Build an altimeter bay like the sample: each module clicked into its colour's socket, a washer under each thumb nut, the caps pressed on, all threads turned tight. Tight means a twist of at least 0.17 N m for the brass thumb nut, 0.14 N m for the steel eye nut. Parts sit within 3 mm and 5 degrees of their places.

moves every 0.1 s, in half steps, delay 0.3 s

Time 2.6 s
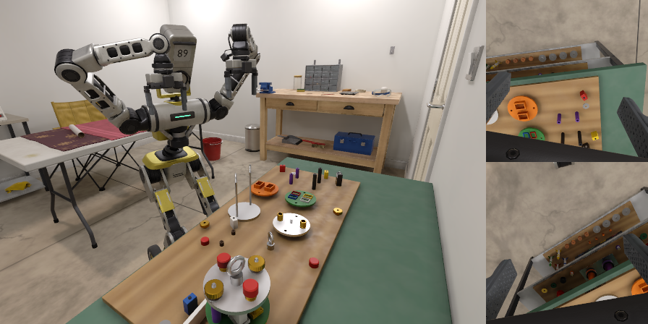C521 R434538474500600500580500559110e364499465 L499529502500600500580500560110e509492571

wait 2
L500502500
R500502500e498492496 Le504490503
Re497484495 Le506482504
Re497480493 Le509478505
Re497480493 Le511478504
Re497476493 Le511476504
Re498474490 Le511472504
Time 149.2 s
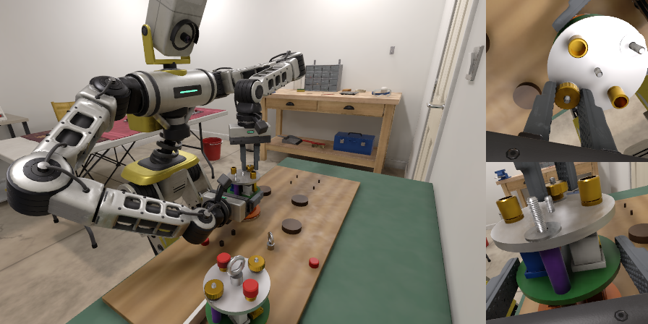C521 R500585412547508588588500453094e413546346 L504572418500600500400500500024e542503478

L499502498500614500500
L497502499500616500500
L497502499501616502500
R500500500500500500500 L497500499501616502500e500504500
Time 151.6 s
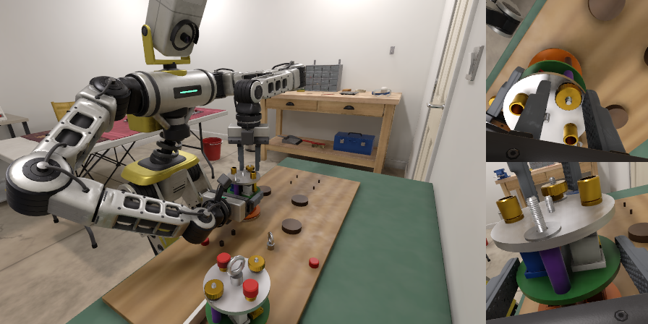C521 R500585412547509588588500453094e413546346 L504572418500600500600500496034e543511478

L501500502500402500500
L500500500500402500500
L500500500500402500500
L500500500500408500500
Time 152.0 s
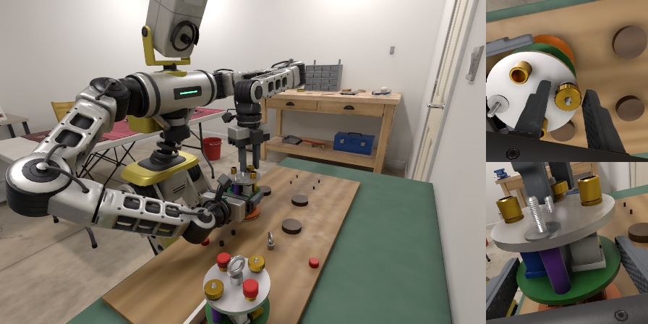C521 R500585412547509588588500453094e413546346 L504572418500600500577500563034e543510478

L500500500498440501500
hold
hold
hold
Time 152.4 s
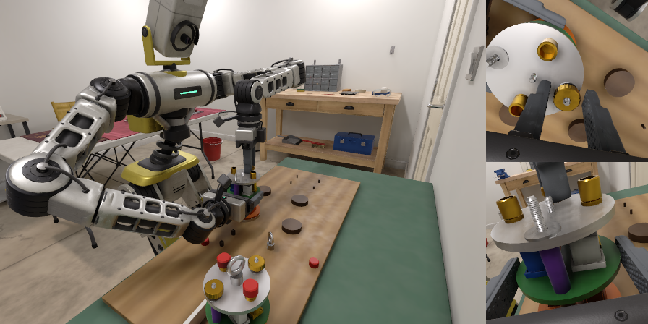C521 R500585412547509588588500453094e413546346 L504572418500600500521500598034e543509478

L500500500502542499466
L500500500502582499500e498498496
L500500500500600500500
L500500500500602500500
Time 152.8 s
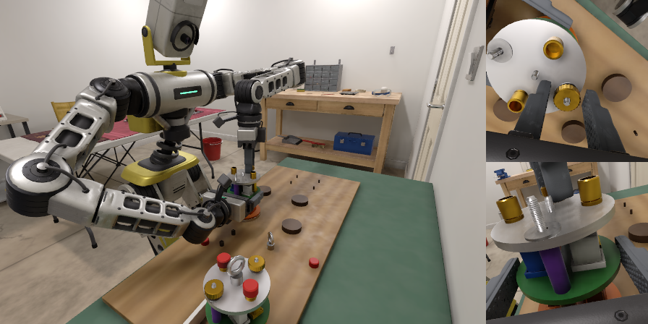C521 R500585412547509588588500453094e413546346 L504572418500600500520500598033e543509478

L500498500500602500500
L499498498500602500500
L499500498500602500500
L497500499500596500500
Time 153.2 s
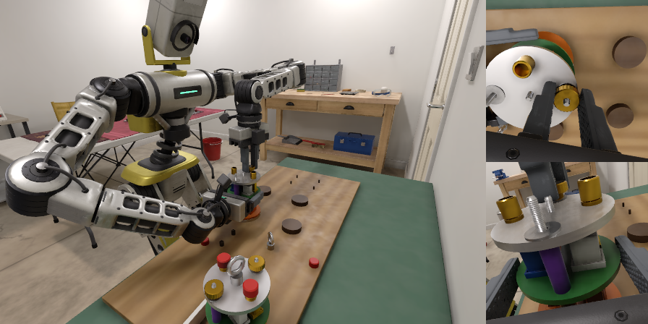C521 R500585412548509587588500452094e413546346 L504572418500600500579500561024e543509478

L498500501500562500500
L498500501500526500500
hold
hold
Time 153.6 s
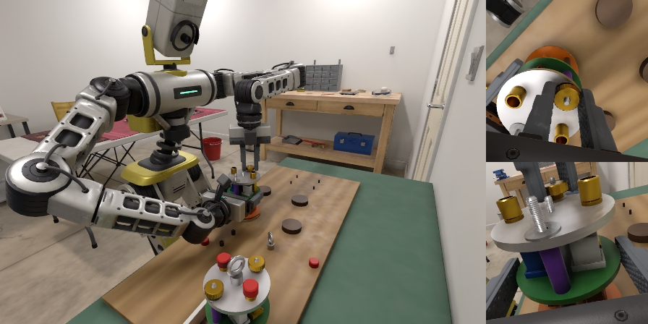C521 R500585412547509588588500453094e413546346 L504572418500600500600500498024e543511478

L497500499501544502500
L497500499501582502500e499498498
L498500501500564500500
L498500501500526500500
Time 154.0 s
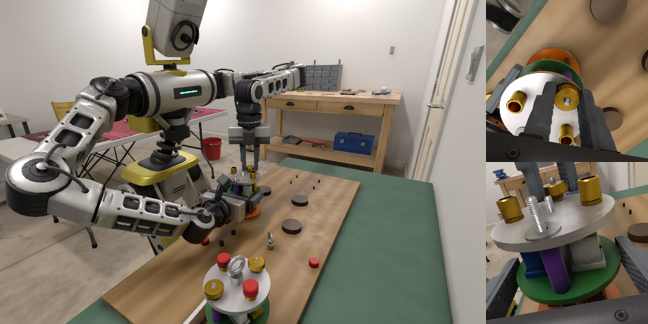C521 R500585412547509588588500452094e413546346 L504572418501600500599500490023e543511478

L498500501500508500500
hold
R500500500500498500516 L498500501500502500510
hold
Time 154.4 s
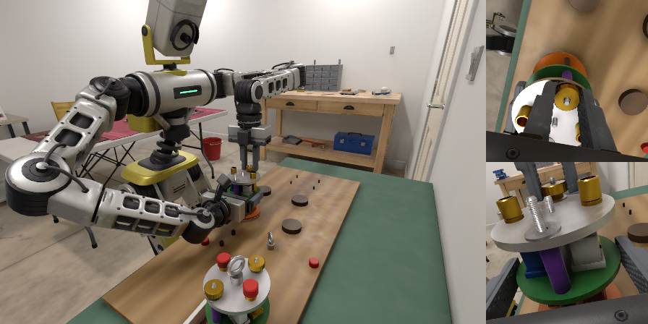C521 R500585412547509588588500452094e413546346 L504572418500600500590500456024e543511478

hold
hold
hold
hold
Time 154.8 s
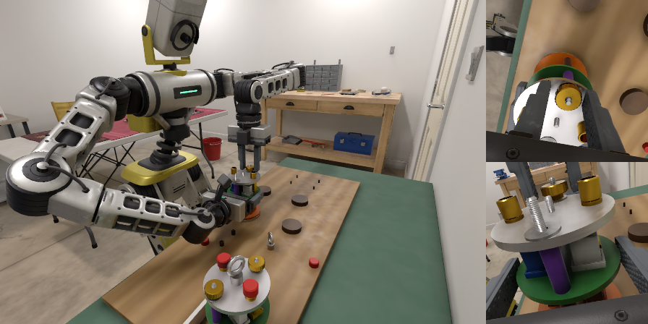C521 R500585412547509588588500453094e413546346 L504572418500600500589500455034e543511478

R499500498 L502496499
R491498486 L503474501500494500500
R485496472 L506454504502482499500
R478492457 L517454512514452496500
R474492448 L528466518527422496500
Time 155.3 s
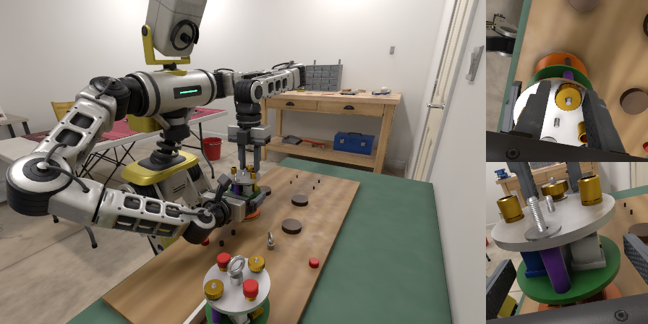C521 R500585412547509588588500453110e413546346 L504572418500600500589500455034e543511478

R469490444 L531480523539406497500
R469488444498500501500 L528490527546402503500
R474480450487500506500 L524494527551402514500
R479470459476498511500 L520494524551402525500e504522500
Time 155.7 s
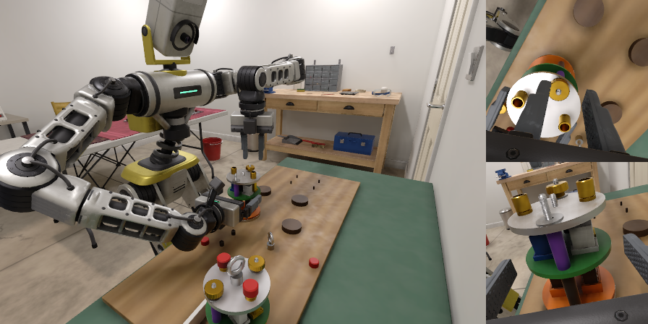C521 R495584404547509588588500453110e408543345 L507563421501599510599501487034e542506478

R485456474466496518500 L517494518547404535500e513532518
R489446485459494521500 L513496514542404542500e521546536
R491440491453492522500e490464498 L511504508534404553500e528558560
R489444494449488524500e499444494 L509512500525402557500
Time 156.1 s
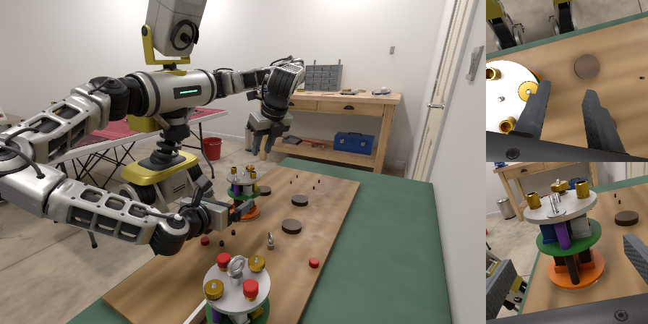C521 R490579393546519587588500453110e401535344 L512561426473589537583501556034e542508476

R472472502447482523500e516440492 L508526489512402558500
R458500513442474523500 L506540484501404559500
R452536516441474521500 L501568479492410554500
R458558513442478518500 L500584476486418546500
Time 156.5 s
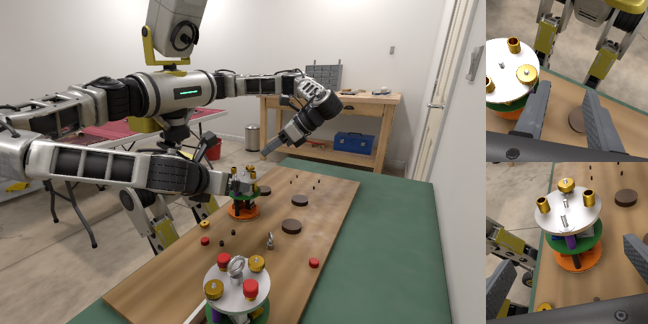C521 R487568391535553578591500459110e397524343 L515562427423560519524501597034e547519488

R463568511442482514500 L498576481485442538500
R468570508443484511500 L499554487483466530500
R475572503447486509500 L498528492488484517500
R481572498451490510500 L499510498
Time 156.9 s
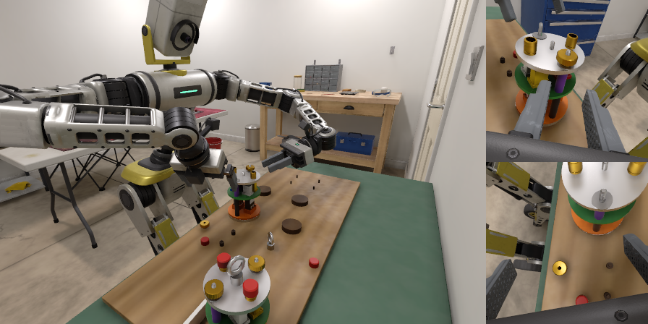C521 R478573394513584552597500476110e403517342 L516575423412525460458500591034e547539512

R489562496457494507500e582502506
R495550494465498505500e569504505
R500528496480500500500e540502505
R499510498494500501500e514500502
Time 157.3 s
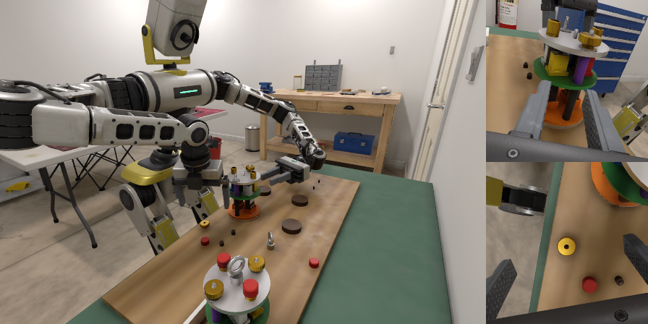C521 R472588395502599516599500486110e417516341 L516582422417508444444500583034e543549516

Re503500501
R502498499500500500500
R502500499500500500460 L500500500500500500540
R500500500500500500460 L500500500500500500540
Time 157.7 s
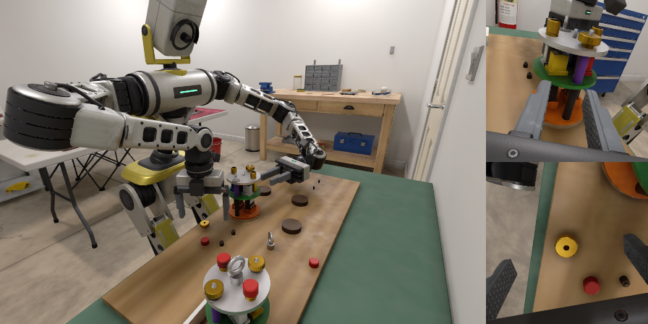C521 R472595394500600500599500487110e427517343 L516582422417509445444500583034e543549516

R500500500500500500460 L500500500500500500540
R500500500500500500469 L500500500500500500536
R500500500
hold
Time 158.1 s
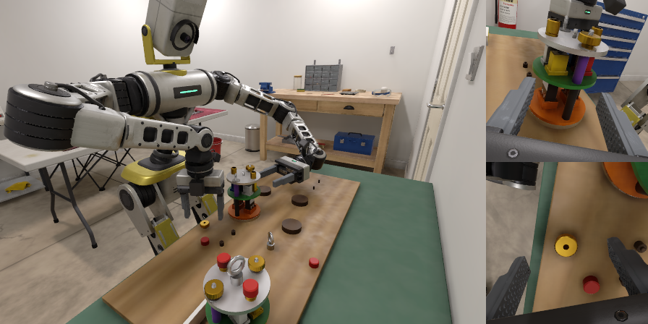C521 R472595394500600500599500487070e427517343 L516582422417509445444500583074e543549516

R500502500
R500514500
R500528500 L496500497
R500532500 L481502487
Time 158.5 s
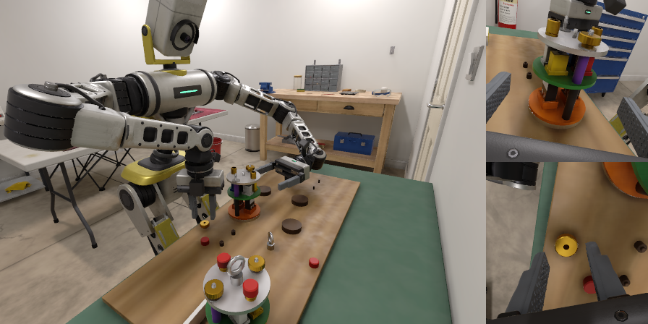C521 R472595394500600500599500487039e427517343 L516582422417509445444500583110e543549516

R500528500 L462506476
R500516500 L449508467
R500506500 L445510462e496510473
L445508464
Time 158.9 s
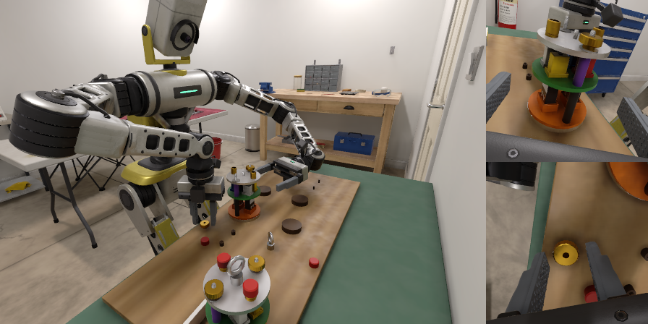C521 R472601394500600500599500487039e428519343 L513582420417509445444500583110e543549515

L452508467
L462506476
L474504483
L488504493
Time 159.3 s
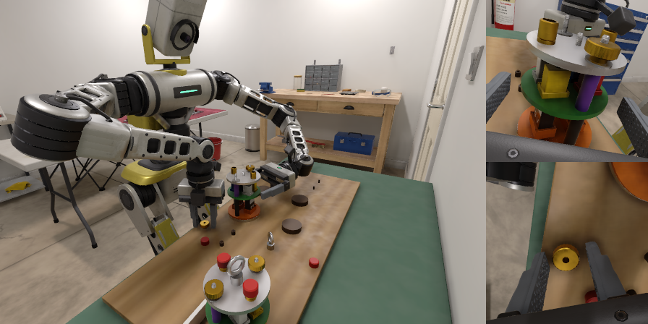C521 R472602394500600500599500487039e428521343 L500585412417509445445500583110e542553509

hold
L500500500
hold
R500500500500500500461 L500500500500500500460
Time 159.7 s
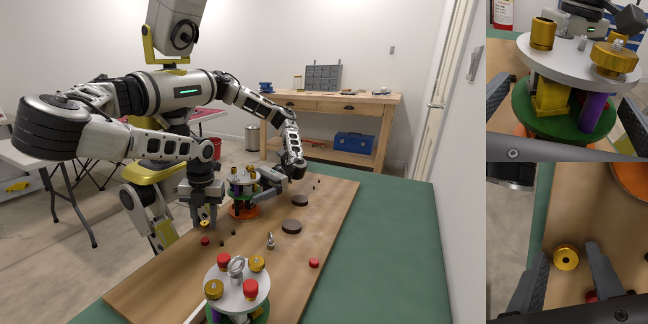C521 R472602394500600500599500487039e428521343 L497585409417509445444500583110e541554507

L500500500500500500460
L500500500500500500460
L500500500500500500490
L500500500500500500490
L500500500500500500490
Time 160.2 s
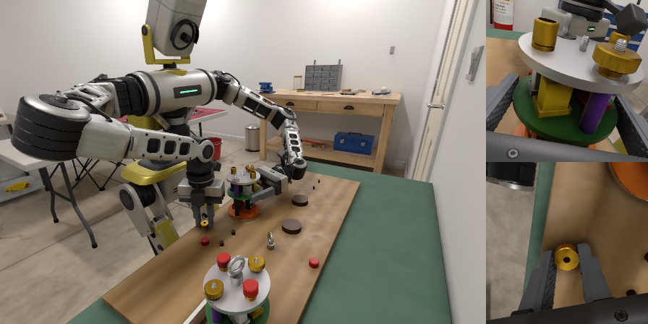C521 R472602394500600500599500487023e428521343 L497585409417509445444500583094e541554507

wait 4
R500472500
R501442502500498500500
R506414504500482500500
R513400505500462500500
R521402508500436500500e505442506
R528416513500414500500e518448509
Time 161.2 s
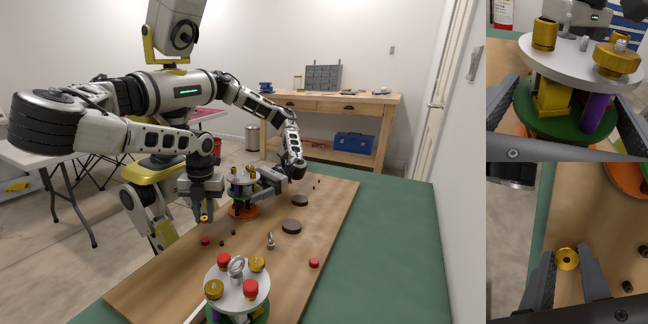C521 R472596394500600500599500488023e427518343 L497585409417509445444500583094e541554507

R535434514500402500500e527464511
R537450513500398500500e533476513
R535460514500396500500
R535464514500396500500
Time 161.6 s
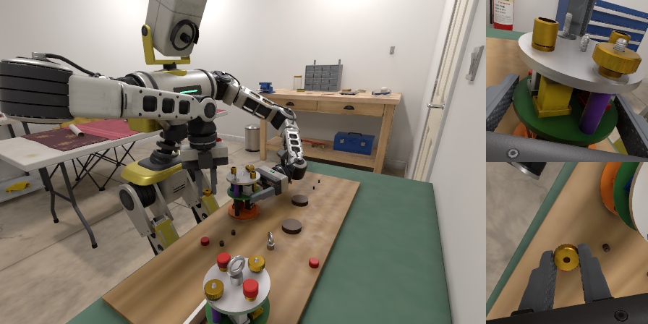C521 R476576396500600500595500531023e428507344 L497585409417509445444500583094e541554507

R535468514500396500500
R535470514500396500500e533490513
R535470514500396500500e534490515
R535472512500402500500e531492514
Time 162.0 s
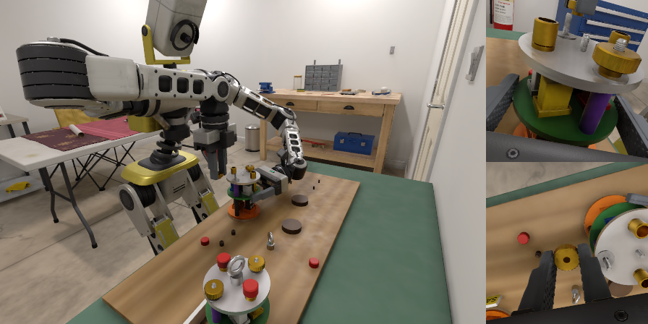C521 R484567399500600500548500588023e435503346 L497585409417509445444500583094e541554507

R527484510500420500500
R519496507499444498500
R509502505499470498500
R503502501
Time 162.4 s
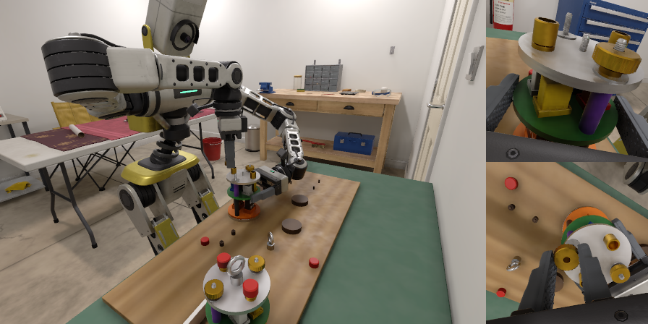C521 R491560402500600500476500597023e442501349 L497585409417509445444500583094e541554507

hold
hold
hold
R501518502500480500500
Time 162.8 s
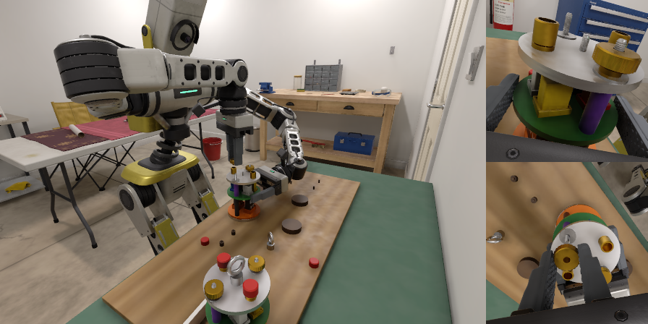C521 R494560403500600500451500587023e444502350 L497585409417509445444500583094e541554507

R502534504500462500500
R501532502500470500500
R500520500
R500516500
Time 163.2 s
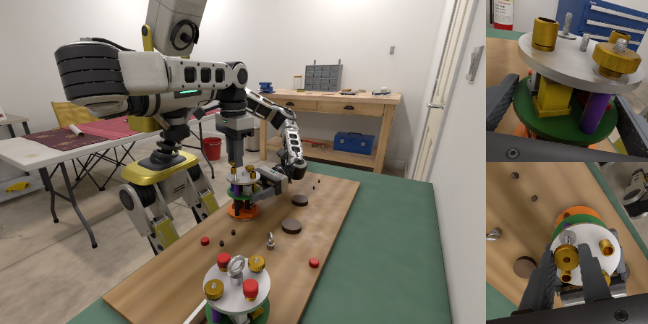C521 R494562403500600500443500582023e444503350 L497585409417509445444500583094e541554507

R500514500
R500508500
hold
hold
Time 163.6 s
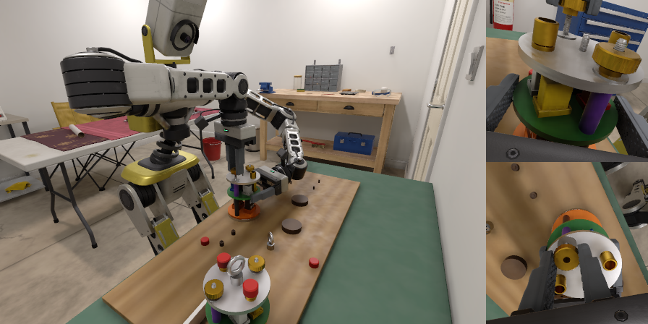C521 R494567403500600500436500577023e445506350 L497585409417509445444500583094e541554507

R500506500
R500512500
R500514500
R500510500500506500500
R500506500500546500500
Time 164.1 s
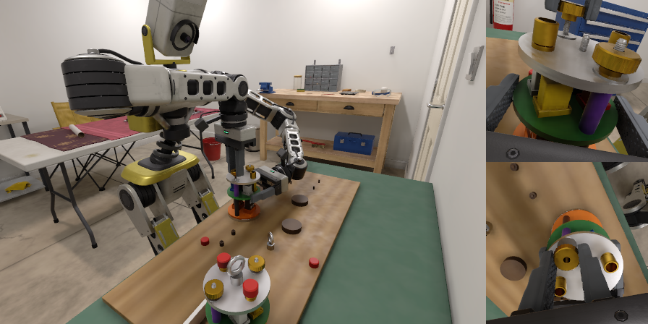C521 R494568403501600500436500577023e445507350 L497585409417509445444500583094e541554507

R500502500500588500500e501490502
R500502500500610500500
R500502500500614500500
R498502501500616500500e502492504
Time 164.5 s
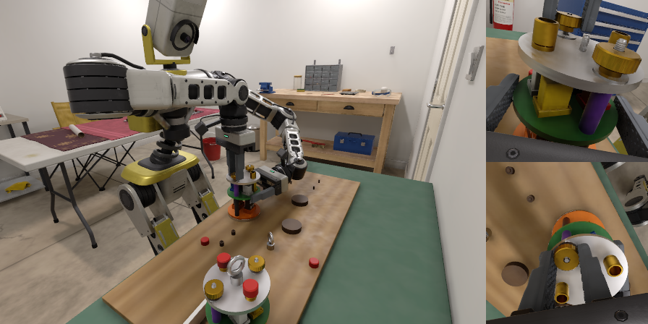C521 R494570403500600500454500589023e446507350 L497585409417509445444500583094e541554507

R499502503500616500500
R499502503500614500500
R499502503500614500500e501490502
R499502503502616499500
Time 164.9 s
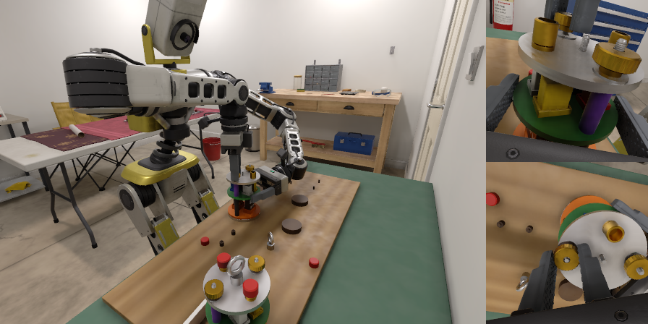C521 R494570403500600500526500597023e446506350 L497585409417509445445500583094e541554507

R501502502502616499500
R501502502502614499500e503488505
R502502504500614500500
R502502504500614500500
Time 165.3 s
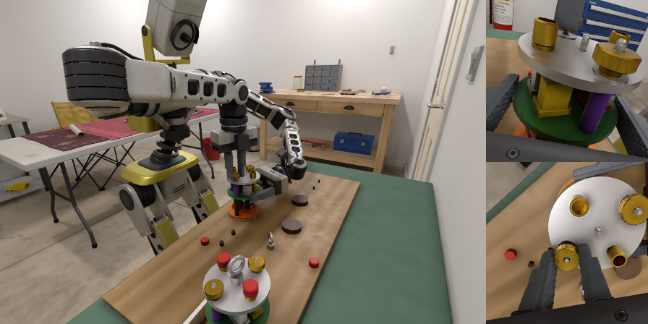C521 R494570403500600500589500545023e446504350 L497585409417509445445500583094e541554507

R502502504502614499500
R502502504502616499500e499488503
R502502504502616499500
R504502503500614500500
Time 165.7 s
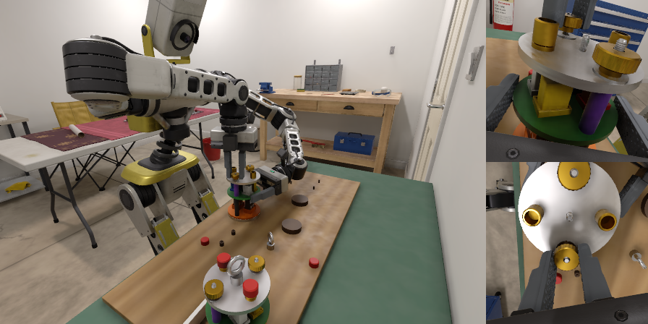C521 R494570403500600499593500464023e446502351 L497585409417509445444500583094e541554507

R503502501500614500500
R503502501499616498500e499486503
R503502501499616498500
R503502501500614500500
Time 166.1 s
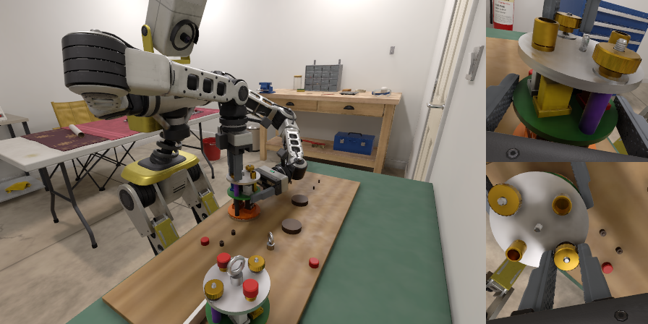C521 R493570403499600500535500406023e446500352 L497585409417509445444500583094e541554507

R503502501500614500500e500484504
R503502501499616498500
R502502499499616498500
R502502499500614500500
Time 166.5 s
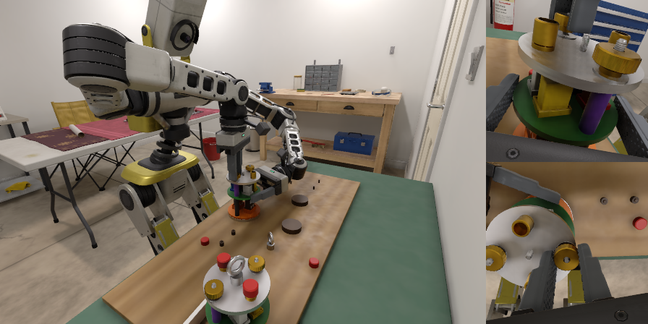C521 R494570403500600500454500411023e446497352 L497585409417509444444500583094e541554507

R502502499500614500500e502482508
R502502499500616500500
R500502500500608500500
R500502500500568500500
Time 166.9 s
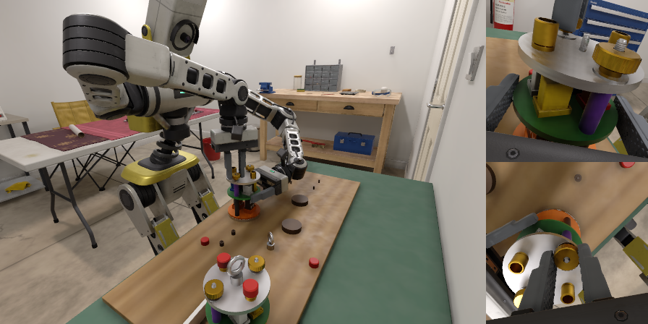C521 R494571403500600500403500476023e446494353 L497585409417509445444500583094e541554507

R500502500500526500500
hold
hold
R500502500500452500511
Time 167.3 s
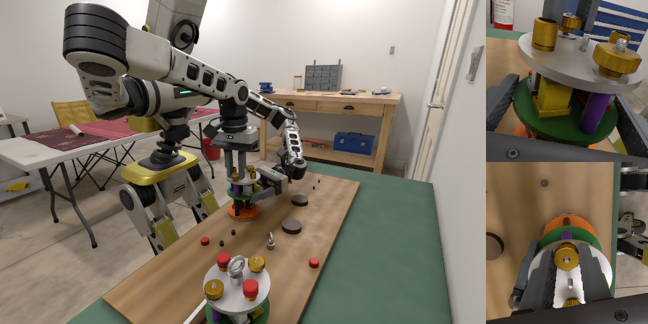C521 R494571403500600500410500545023e446491355 L497585409417509445444500583094e541554507

R500502500500406500500e500510496
R500502500500386500500
R500500500500384500500
R499500498500386500500
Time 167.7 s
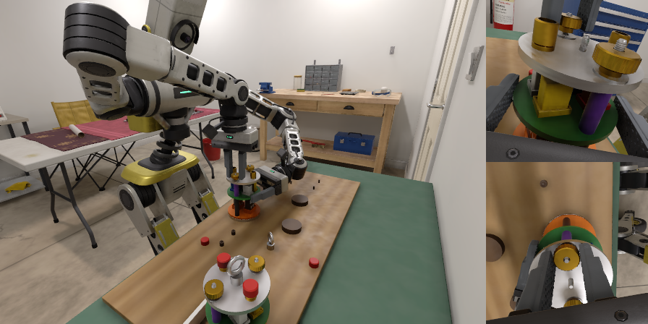C521 R494571403500600500407500536035e446492355 L497585409417509445444500583094e541554507

R499500498500386500500
R500500500500386500500e500510496
R500500500500386500500
R500500500500384500500
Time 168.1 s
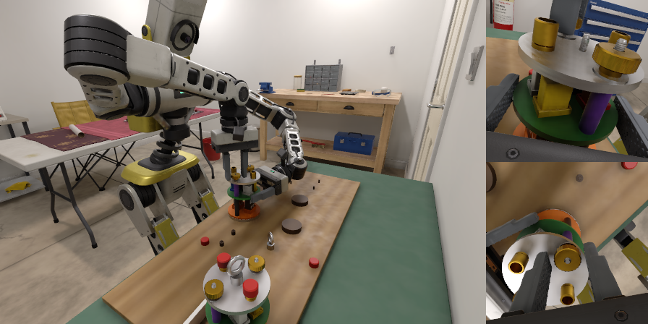C521 R494571403500600500411500454034e446495353 L497585409417509445444500583094e541554507

R500500500500384500500
R500500500500386500500e498508496
R500500500502386499500
R500500500500386500500
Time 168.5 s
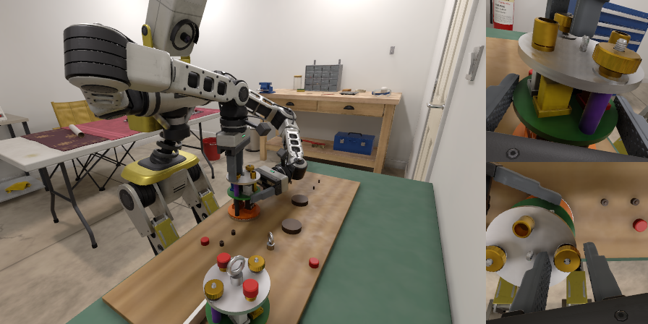C521 R494571403500600500475500403034e446498352 L497585409417509445444500583094e541554507

R500500500500386500500
R500500500500386500500e498506496
R500500500500386500500
R500500500500384500500
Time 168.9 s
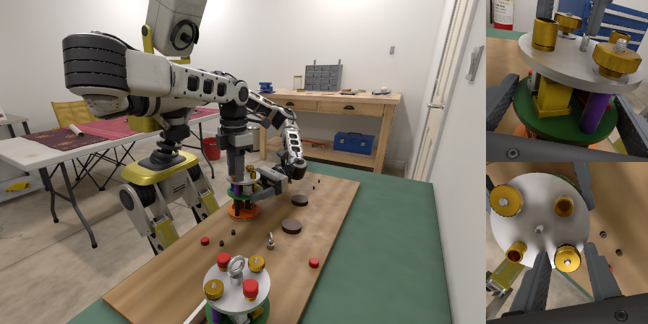C521 R494571403500600500564500423034e446502351 L497585409417509445444500583094e541554507

R500500500500384500500
R500500500500386500500e499506498
R500500500500386500500
R500500500500386500500
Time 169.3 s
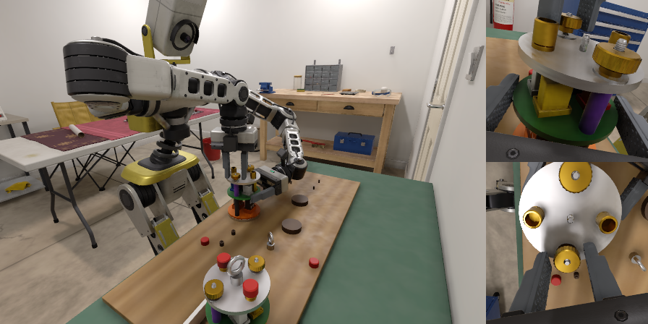C521 R494571403500600500599500486034e446503351 L497585409417509445444500583094e541554507

R500500500500386500500
R500500500500386500500e503506501
R500500500500386500500
R500500500500386500500
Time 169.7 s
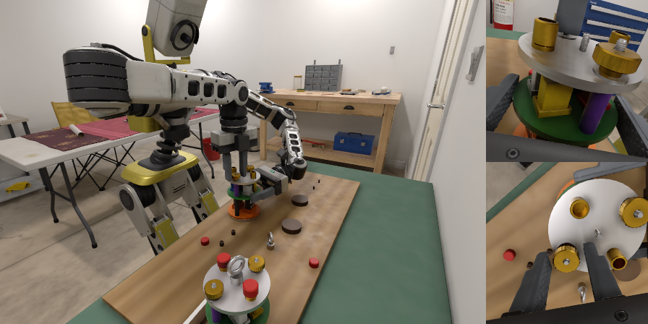C521 R494571403500600500577500564034e446505350 L497585409417509445444500583094e541554507

R500500500500386500500e499506498
R500500500500384500500
R500500500500392500500
R500502500500432500500
